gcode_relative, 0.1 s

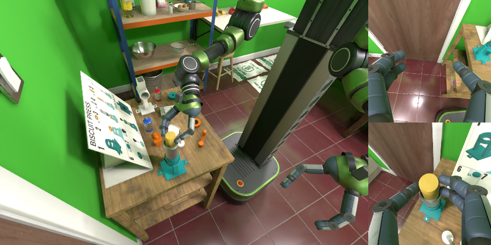R 599 3 215, 76 31 -57, 38 -92 0, 30, tips 0 -24 145, 12 23 146, -12 23 147. L 437 354 243, 81 -9 -57, -11 -99 0, 82, tips 0 50 146, 12 -49 147, -12 -49 147. Base. Camera 743 302 662, -36 -55 -76, -85 53 1

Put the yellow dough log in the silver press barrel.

T1 G91 G1 X-0.6 Y-0.1 Z0.6 A0.0 B0.0 C0.0 S28.8
T1 M100 (thumb) 0.0 -1.6 0.0
T1 M100 (index) 0.0 1.5 0.0
T1 M100 (middle) 0.0 2.6 0.7
T2 G91 G1 X0.0 Y0.0 Z0.0 A0.0 B0.0 C0.0 S82.5
